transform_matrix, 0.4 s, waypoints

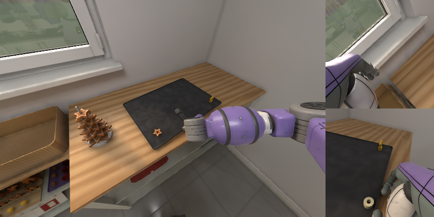R 449 -190 36, 37 18 -91, 45 -89 0, 19, tips 17 23 106, 17 71 107, 6 43 74, -10 40 66. L 441 448 345, 0 -1 -100, -99 -17 0, 96, tips 15 12 123, 21 -106 124, 4 -106 125, -13 -107 122. Base. Camera 142 -10 508, 68 -9 -73, -13 -99 0
right matrix: 0.815 0.448 0.368 0.449 0.409 -0.894 0.184 -0.190 0.411 0.000 -0.912 0.036; gripper: 0.019; thumb: 0.017 0.023 0.106; index: 0.017 0.071 0.107; middle: 0.006 0.043 0.074; ring: -0.010 0.040 0.066
left matrix: 0.172 -0.985 0.002 0.441 -0.985 -0.172 -0.006 0.448 0.006 -0.001 -1.000 0.345; gripper: 0.096; thumb: 0.015 0.012 0.123; index: 0.021 -0.106 0.124; middle: 0.004 -0.106 0.125; ring: -0.013 -0.107 0.122
base: 0.000 0.000 0.000

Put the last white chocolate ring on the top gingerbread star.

right matrix: 0.814 0.450 0.367 0.475 0.410 -0.893 0.184 -0.189 0.411 0.000 -0.912 0.012
left matrix: 0.172 -0.985 0.002 0.441 -0.985 -0.172 -0.005 0.447 0.006 -0.001 -1.000 0.345
